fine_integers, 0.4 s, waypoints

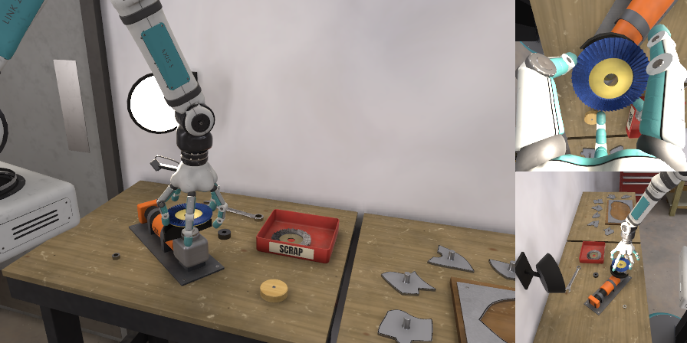R 460 -103 1014, 4 11 -99, 76 -65 -4, 109, tips 0 -66 146, 96 -31 142, 39 53 147, -33 45 147, -95 -31 142. Base. Camera -221 -683 1480, 80 47 -37, 51 -86 0
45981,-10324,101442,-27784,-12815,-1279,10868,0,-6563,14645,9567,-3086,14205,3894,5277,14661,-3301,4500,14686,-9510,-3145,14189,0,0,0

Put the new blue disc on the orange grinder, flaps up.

46011,-10303,100121,-27813,-12832,-1382,9391,0,-5973,14649,9558,-3082,14213,3612,4526,14661,-3336,4559,14683,-9489,-3147,14201,-4,-3,0
